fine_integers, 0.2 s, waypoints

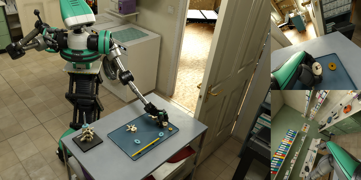R 512 45 701, 27 96 10, 94 -24 -24, 96, tips 15 -12 123, 21 106 124, 4 106 125, -13 107 122, -28 104 102. L 386 683 20, 19 28 -94, 82 -57 0, 25, tips 15 -18 124, 16 -72 125, 6 -43 72, -10 -40 64, -21 -39 57. Base. Camera 1694 485 1190, -83 -2 -56, -5 100 5
51170,4543,70060,-13966,-8073,-12773,9600,1495,-1202,12307,2111,10564,12424,395,10632,12533,-1254,10668,12163,-2814,10436,10223,38554,68274,1977,-26162,-13604,-4522,2482,1529,-1809,12424,1570,-7240,12532,648,-4342,7190,-978,-4027,6367,-2116,-3896,5713,0,0,0

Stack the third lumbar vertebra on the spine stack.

51156,4527,70066,-13964,-8072,-12773,9600,1492,-1200,12307,2112,10562,12425,393,10631,12533,-1256,10666,12164,-2815,10434,10224,38570,68282,3237,-26162,-13604,-4525,982,1729,-4809,11624,1870,-4340,11632,648,-4342,6890,-978,-4027,6067,-2016,-3996,5413,-5,15,-3
